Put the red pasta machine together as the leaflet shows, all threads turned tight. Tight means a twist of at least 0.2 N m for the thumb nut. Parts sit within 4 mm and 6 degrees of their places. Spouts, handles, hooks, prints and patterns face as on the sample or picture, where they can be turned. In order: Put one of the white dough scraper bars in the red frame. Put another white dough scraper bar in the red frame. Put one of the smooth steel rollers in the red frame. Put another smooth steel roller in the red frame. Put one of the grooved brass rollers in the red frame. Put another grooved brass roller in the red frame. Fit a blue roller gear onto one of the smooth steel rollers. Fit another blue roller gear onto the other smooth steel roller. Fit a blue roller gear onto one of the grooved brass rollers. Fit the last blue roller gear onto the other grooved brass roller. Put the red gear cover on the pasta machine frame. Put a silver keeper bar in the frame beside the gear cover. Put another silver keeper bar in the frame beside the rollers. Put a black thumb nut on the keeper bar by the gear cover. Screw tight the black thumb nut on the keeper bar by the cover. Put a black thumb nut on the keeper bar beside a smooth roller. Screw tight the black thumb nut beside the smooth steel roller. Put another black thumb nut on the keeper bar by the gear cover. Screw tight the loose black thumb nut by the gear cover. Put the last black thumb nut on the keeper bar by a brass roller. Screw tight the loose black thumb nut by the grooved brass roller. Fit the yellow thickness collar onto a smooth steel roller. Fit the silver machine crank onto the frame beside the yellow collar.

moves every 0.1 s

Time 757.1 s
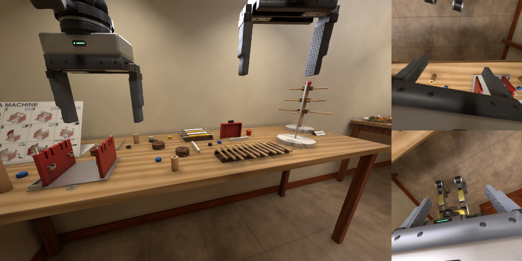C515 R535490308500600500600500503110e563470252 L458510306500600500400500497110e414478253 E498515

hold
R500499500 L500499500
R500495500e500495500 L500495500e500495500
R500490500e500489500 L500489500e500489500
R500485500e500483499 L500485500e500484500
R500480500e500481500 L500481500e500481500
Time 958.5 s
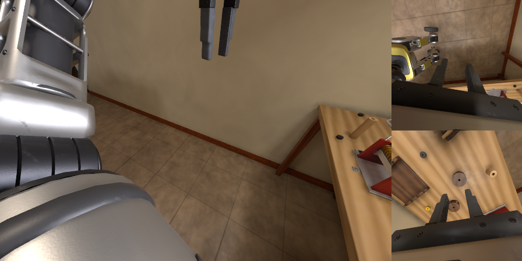C542 R641553209500600500438500579034e605524152 L509514323500600500576500564037e443488326 E540542

B484500500
B491500500
B497500497
B500500486
B501500469
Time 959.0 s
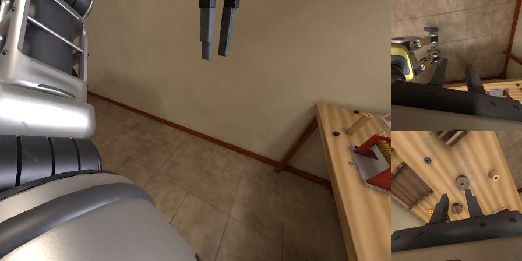C542 R641553209500600500438500579034e606524153 L509514323500600500576500564037e442488325 E540542

R500500498 L501500500 B500500453
B499500441
R500500498 L501500499 B499500435
B500500437
B500500445
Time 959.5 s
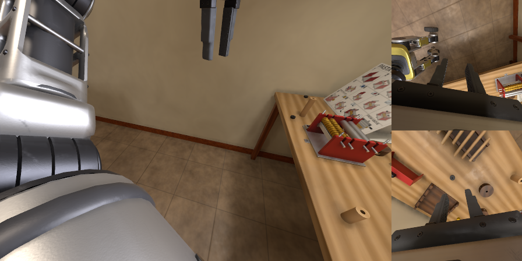C542 R641553208500600500438500579034e606524154 L509514323500600500576500564037e441488325 E540542

R500500501 B500500457
B500500474
R500500501 L499499501
R500500502 L498500501
hold
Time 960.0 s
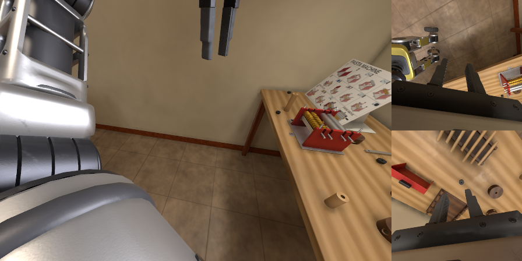C542 R641553209500600500438500579034e605524152 L509514323500600500576500565037e443488326 E540542

L500500500
R500500500
hold
hold
hold
E490500
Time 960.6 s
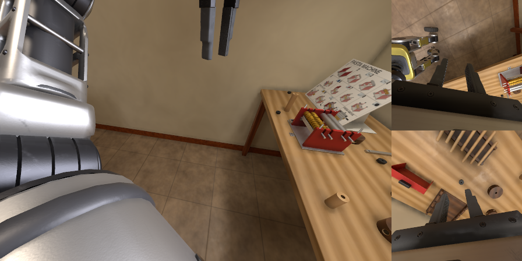C542 R641553209500600500438500579034e605524152 L509514323500600500576500565037e443488326 E540542

E469500
E439500
E408500
E380500
E358500
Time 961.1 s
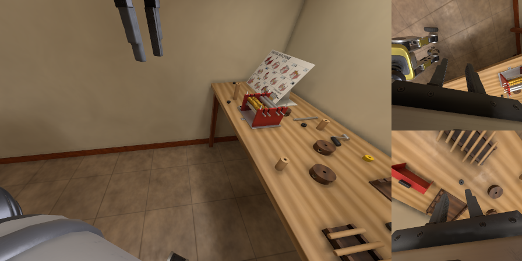C542 R637553268500600500412500547034e627524201 L470514319500600500544500590037e408488294 E516542

E343500
E336500
E338500
E349500
E367500
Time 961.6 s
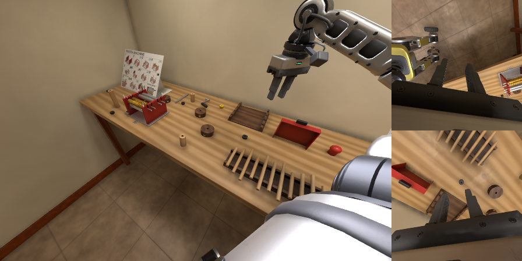C542 R559553357500600500407500465034e603524306 L411514265500600500461500592037e389488203 E467542

E392500
E423500
E456500
hold
hold
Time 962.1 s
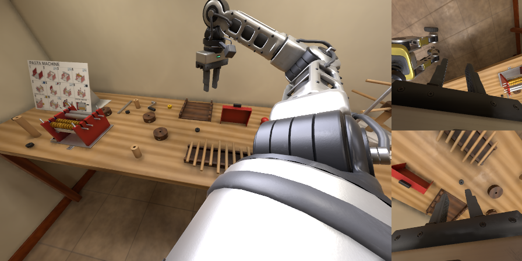C542 R513553370500600500423500436034e571524336 L403514234500600500433500574037e403488168 E448542

hold
hold
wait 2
R504502503500507500500
R509504506500514500500
R514507509500522500500
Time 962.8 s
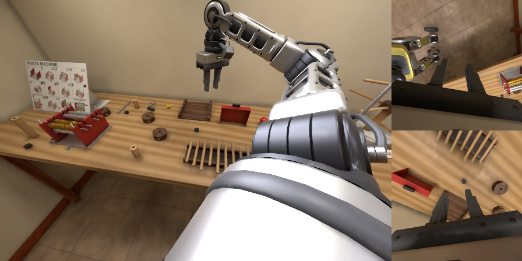C542 R515554372500600500415500447034e571525336 L403514233500600500433500574037e403488167 E448542

R517509511500528500500
R519510512500531500500
R519510513500532500500
R519510513500532500500
R519511513500532500500
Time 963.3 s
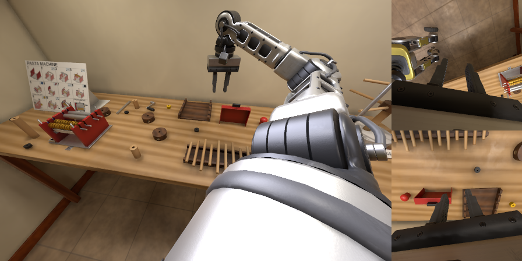C542 R525559378500600500400500502034e575530333 L403514233500600500433500574037e403488167 E448542

R520510513500533500500
R520510513500533500500
R519510513500532499500
R519510513500532499500
R519510513500532500500
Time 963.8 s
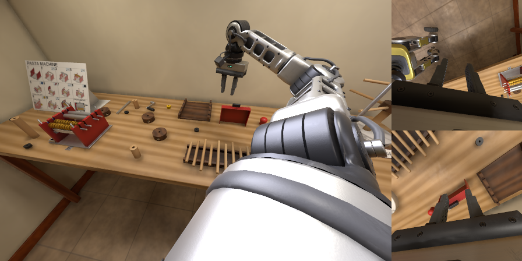C542 R535565385500600500420500559034e577533332 L403514233500600500433500574037e403488167 E448542

R519510513500532500500
R520510513500532500500
R519510513501532500500
R519510513501532500500e499506500
R519510513500532500500
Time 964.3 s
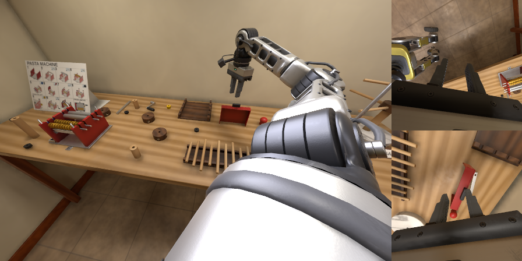C542 R545570392500600500462500592034e578534331 L403514233500600500433500574037e403488168 E448542

R518510513500532500500
R518510512500531499500
R516511510500527499500
R513513509500522500500
R507516506500512500500
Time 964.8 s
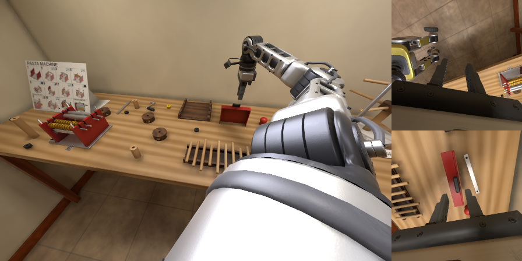C542 R554577398500600500516500599034e578534331 L403514233500600500433500574037e403488167 E448542

R503516502
R501510500
hold
hold
R498505500
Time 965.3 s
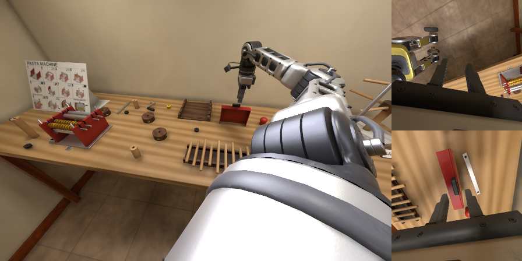C542 R555580398500600500517500599034e578534331 L403514233500600500433500574037e403488167 E448542

R497512499
R497516499501501500500
R499517500
R500516500
R500512500
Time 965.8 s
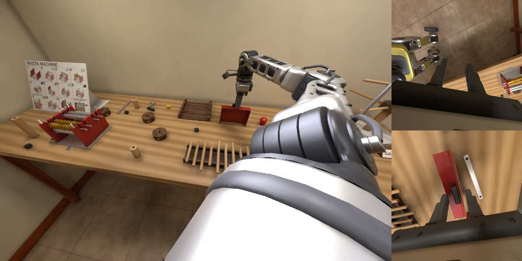C542 R554588398500600501518499598034e579535330 L403514233500600500433500574037e403488167 E448542

R500507500
hold
hold
R500499500500500500466
hold
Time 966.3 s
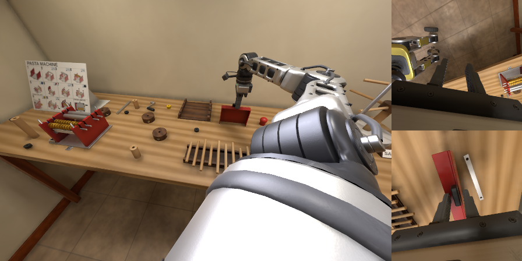C542 R554590398500600500518499598012e579535330 L403514233500600500433500574037e403488167 E448542

R500500500
hold
R500499500
R500493500
R500484500
R500474500
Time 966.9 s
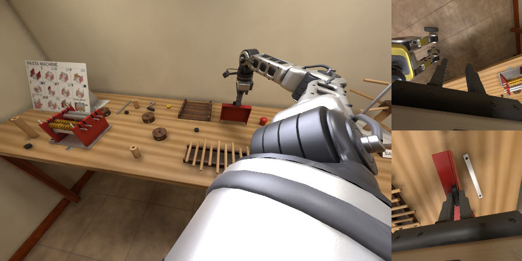C542 R554585398500600501518499598011e579535330 L403514233500600500433500574037e403488167 E448542

R499469500
R499472500
R500480500
R500489500
hold
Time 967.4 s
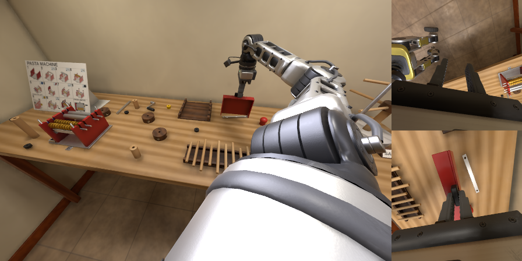C542 R554574398500600500518499598011e578533331 L403514233500600500433500574037e403488167 E448542

hold
hold
R494498498
R486494496
R475490493
R467487490
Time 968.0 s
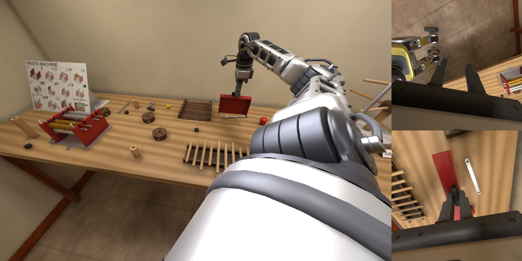C542 R548573396500600501518499598011e577532332 L403514233500600500433500574037e403488167 E448542

R459483488
R456482487
R459484487
R465486489
R474489492
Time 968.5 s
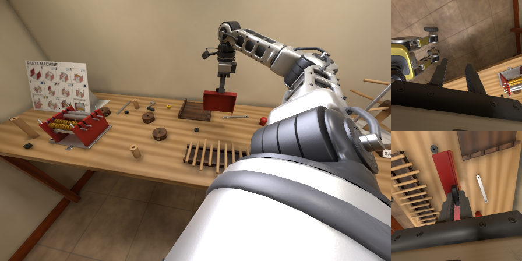C542 R527564390500600501518499598011e571526336 L403514233500600500433500574037e403488167 E448542

R484493495
R493497498
hold
hold
hold
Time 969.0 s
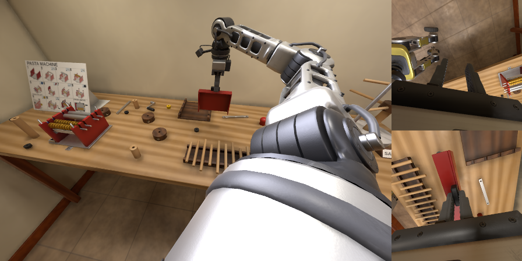C542 R522563389500600500518499598011e570525337 L403514233500600500433500574037e403488167 E448542

B505500502
B514500506
B525500510
B535500514
B544501518
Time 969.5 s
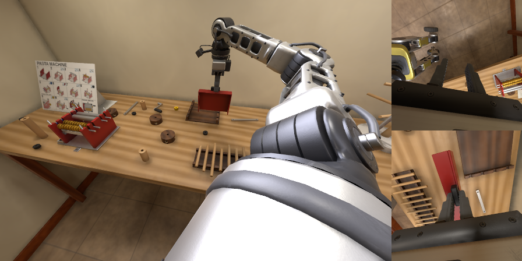C542 R522563389500600501518499598011e572525335 L403514233500600500433500574037e405488167 E448542

B552501521
R498500500500499500500 B558501524
B563502526
B566502527
R499499500 L499500499 B568502528
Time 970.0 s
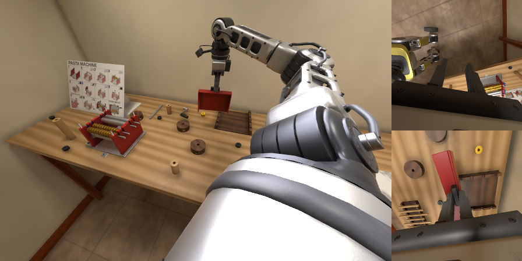C542 R522563389500600501517499599011e574525334 L403514233500600500433500574037e406488166 E448542

R499499500 B569502528
B567502527
B564501526
B559501525
B554501522
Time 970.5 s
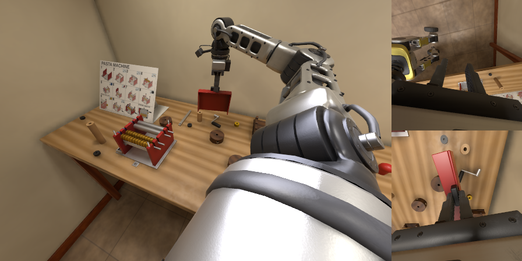C542 R522563389500600500517500599011e570525337 L403514233500600500433500574037e403488167 E448542

B546501519
R502499499 B538501515
B529500512
B519500508
B508500504
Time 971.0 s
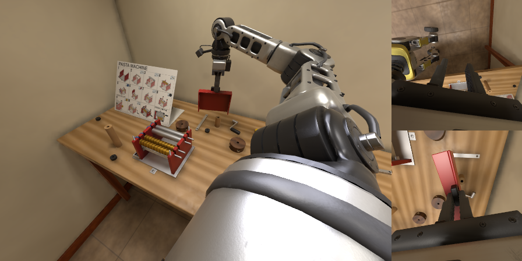C542 R523563389500600500517500599011e571525336 L403514233500600500433500574037e404488167 E448542

hold
hold
hold
hold
hold
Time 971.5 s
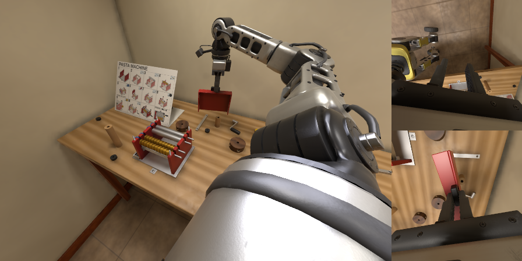C542 R522563389500600501517500599011e570525337 L403514233500600500433500574037e403488167 E448542

hold
R492495499502498500500
R481490499505496501500
R467484498508493501500
R458479497510490501500
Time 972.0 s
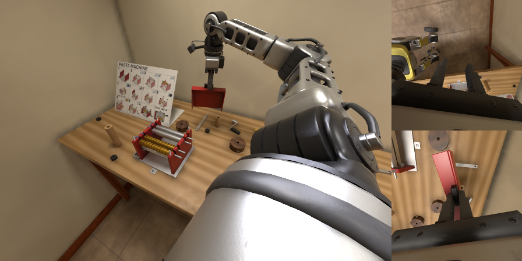C542 R512558388499600509509491599011e567523338 L403514233500600500433500574037e403488167 E448542

R450474496513488501500
R447472496514488501500
R445472496514488500500
R445472496514488500500e469475506
R445472496514488499500
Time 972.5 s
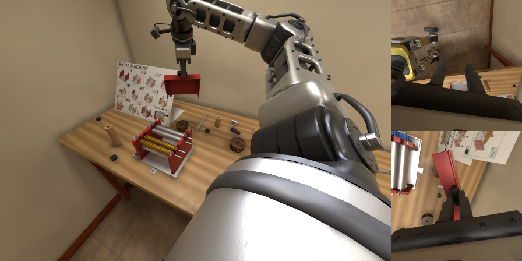C542 R483543386494594533487466593011e553512342 L403514233500600500433500574037e403488167 E448542

R446470495515488499500
R446471496515489498500
R446471496515489497500
R445471496515489497500
R446471495515489496500
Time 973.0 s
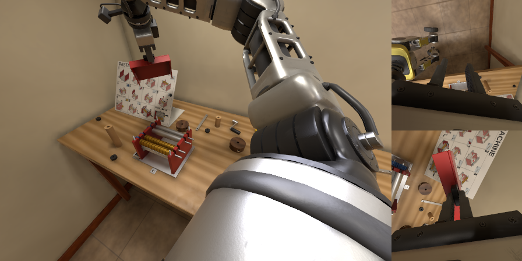C542 R454528384489582556467444576011e532500342 L403514233500600500433500574037e403488167 E448542

R446474494516489495500
R448480493515489494500e456484486
R456497491508489492500
R467515487498488490500
R480536484488487488500
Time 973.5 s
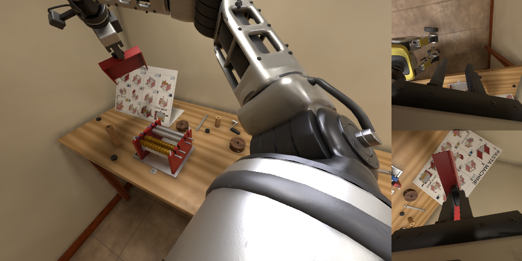C542 R431527378488577562443443559011e510495336 L403514233500600500433500574037e403488167 E448542

R491550482482486487500
R497558481479486488500
R500560480478486489500
R500561480479486490500
R500560480479485491500
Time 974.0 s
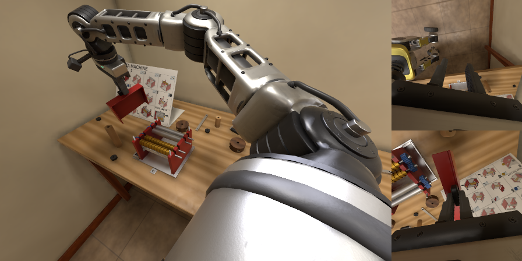C542 R429558368495597525419482555011e503508339 L403514233500600500433500574037e403488167 E448542

R502557479478485493500
R507553479479486495500
R516542481487491497500
R524529484e526507511
R524517487499499500500
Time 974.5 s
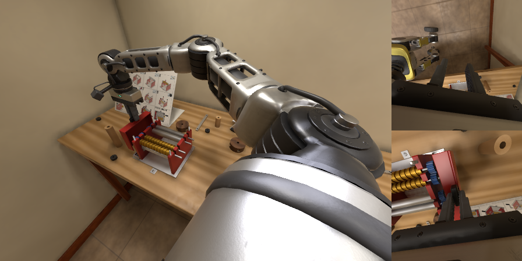C542 R435581358499600500410499543011e506520342 L403514233500600500433500574037e403488167 E448542

R518510491
R509505495
hold
hold
hold
R501499500
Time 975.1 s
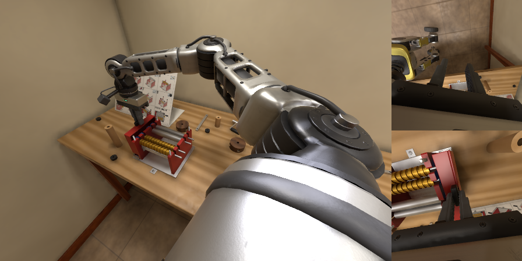C542 R440583356499600500410500543011e511520344 L403514233500600500433500574037e403488167 E448542

R503500498
R505501497501500499500
R505502498
R503503498
R502504499
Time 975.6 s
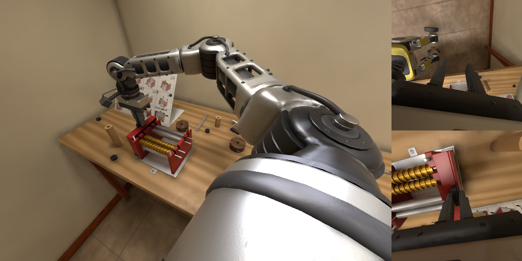C542 R442585355500600501410500543011e513520345 L403514233500600500433500574037e403488167 E448542

R501504499
R500504500
R500505500
R500507500
R500509500
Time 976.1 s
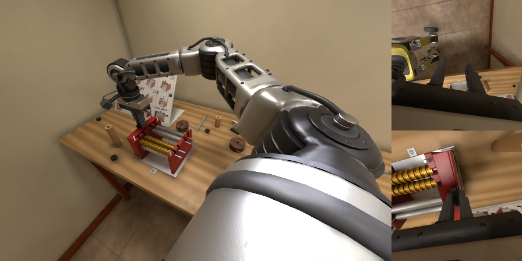C542 R442586355500600501410500543011e513521345 L403514233500600500433500574037e403488168 E448542

R501500501
hold
hold
hold
hold
hold
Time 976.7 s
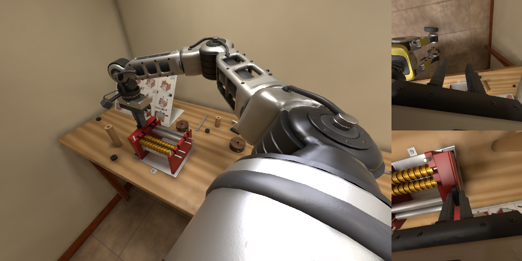C542 R442586355500600500410500543011e513521345 L403514233500600500433500574037e403488167 E448542

R500498500
R500497500499500501500
R500497500498500501500
R500498500497500501500
R500499500497500501500
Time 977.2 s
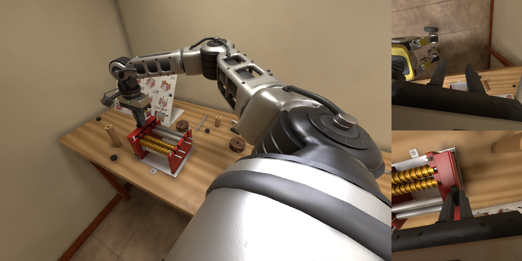C542 R442585355499600497410500543011e514521345 L403514233500600500433500574037e403488167 E448542

R500499500498500501500
R500499499499500501500
hold
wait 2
R500501500
R499502500
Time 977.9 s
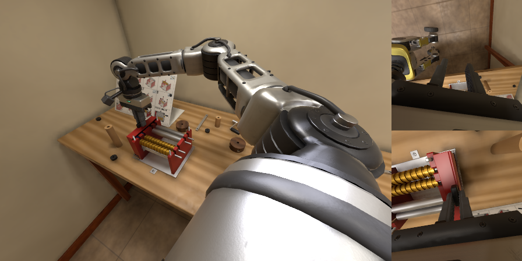C542 R442585355498600496410500543011e514521345 L403514233500600500433500574037e403488167 E448542

R500504500
R500504500
R500505500
R500505500
hold
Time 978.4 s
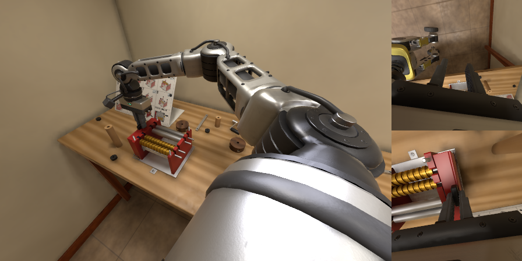C542 R442588355498600496410500543011e514522345 L403514233500600500433500574037e403488167 E448542

R500501500
hold
hold
R500501500500500500517
hold
hold
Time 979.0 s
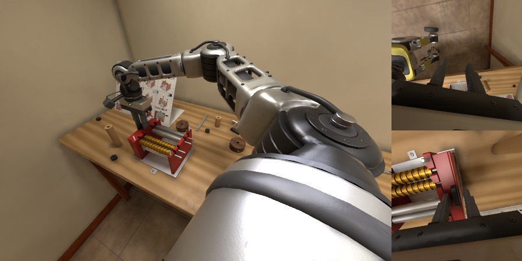C542 R442588355498600496410500543028e514522345 L403514233500600500433500574037e403488167 E448542

hold
R501496499
R501487499
R504476501
R508471505
R518476512
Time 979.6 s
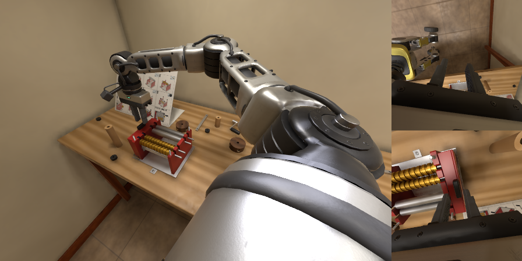C542 R444579355498600496410500543028e516519345 L403514233500600500433500574037e403488168 E448542

R531485522
R542494530
R548499533501500499500
R550503534
R550507533501500499500
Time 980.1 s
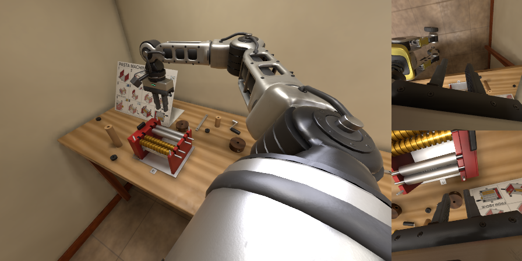C542 R466576371498600497410500543028e534520347 L403514233500600500433500574037e403488167 E448542

R549512533501500499503e531506498
R547517532e527506497
R545522532501500500503e523508497
R544527531
R544530530501500499500
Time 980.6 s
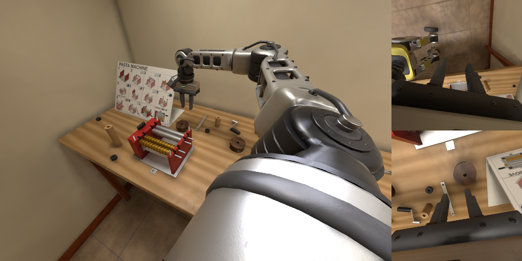C542 R488584386499600498410500543032e548524345 L403514233500600500433500574037e403488167 E448542

R544530529
R539530526502500499503
R531530522
R520528514
R509523506
